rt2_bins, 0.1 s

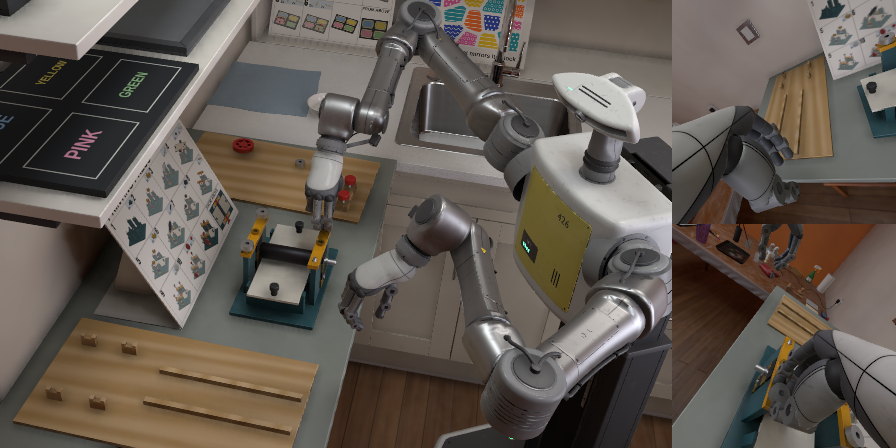R 494 -277 145, -1 0 -100, 58 81 0, 19, tips 16 32 134, 26 68 136, 6 67 135, -11 46 60. L 526 57 183, 0 -1 -100, -100 2 0, 30, tips 15 -28 134, 25 -74 135, 7 -73 135, -11 -74 131. Base. Camera 1001 1096 1235, -29 -75 -60, -95 32 6

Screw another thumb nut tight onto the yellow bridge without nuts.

0 128 128 128 127 128 148 209 128 126 128 128 129 129 128 128 128 128 128 128 128 128 128 128 128 128 182 128 128 128 128 128 128 128 128 128 128 128 128 128 128 128
